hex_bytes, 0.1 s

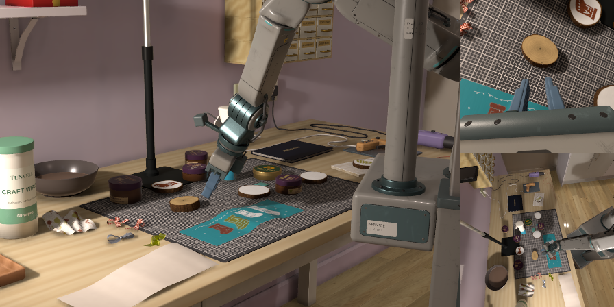R -42 453 1450, -37 88 31, 30 -21 93, 25. Camera 516, 0 25 97, 100 -1 0

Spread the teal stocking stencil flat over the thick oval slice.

7A67E17D27DA7AB798C61
